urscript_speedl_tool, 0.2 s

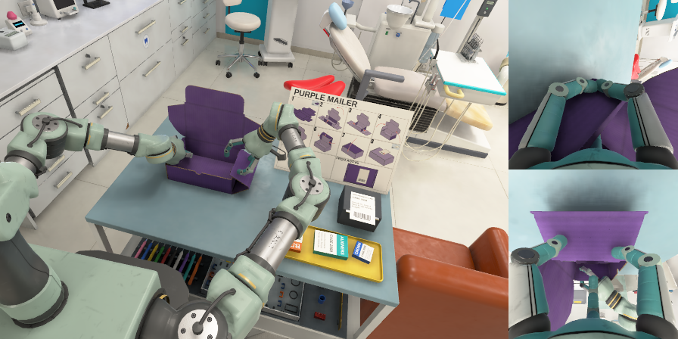R 18 715 778, -44 89 13, -65 -21 -73, 78, tips 0 -52 148, 24 27 146, -46 26 146. L -205 779 883, 11 67 74, -27 -69 67, 5, tips 0 12 144, 5 2 139, -13 -5 143. Base. Camera 809, 6 69 72, 100 -9 0

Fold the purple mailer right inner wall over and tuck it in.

speedl(in_tool([0.027, -0.013, -0.040, -0.30, -0.62, 0.01]), a=5) # right
rq_move(103) # right
set_thumb([0.000, -0.005, -0.001]) # right
set_index([0.042, 0.010, 0.003]) # right
set_middle([0.000, 0.000, 0.000]) # right
speedl(in_tool([-0.002, 0.000, -0.003, 0.00, 0.00, 0.00]), a=5) # left
rq_move(233) # left
set_thumb([0.000, 0.000, 0.000]) # left
set_index([0.000, 0.000, 0.000]) # left
set_middle([0.000, 0.000, 0.000]) # left
set_base([0.000, 0.000, 0.00])
